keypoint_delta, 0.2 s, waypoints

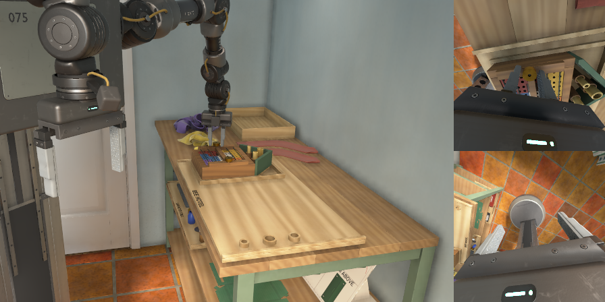R -203 246 580, 0 100 0, -56 0 -83, 110. L -24 492 1511, 0 100 0, 99 0 -12, 35. Base. Camera 593, 1 33 94, 100 -3 0

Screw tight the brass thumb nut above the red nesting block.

R500500500 L500500500504501501495501500 B500500500
